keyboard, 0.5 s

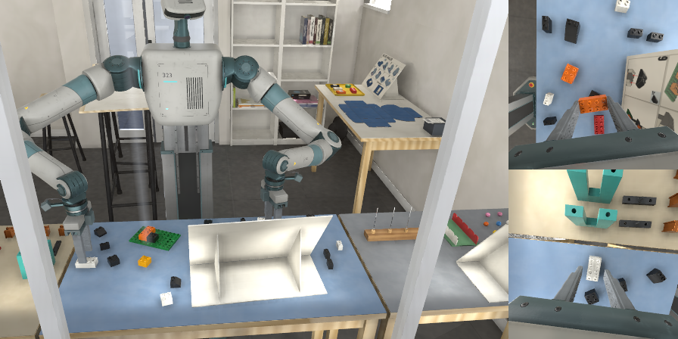R -527 886 1101, 0 100 1, -6 -1 100, 52. L 92 864 1250, 1 100 0, 36 -1 -93, 63. Base. Camera 934, 1 45 89, 100 -3 0

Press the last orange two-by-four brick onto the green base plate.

L> a118 r2 s2 e11 x10
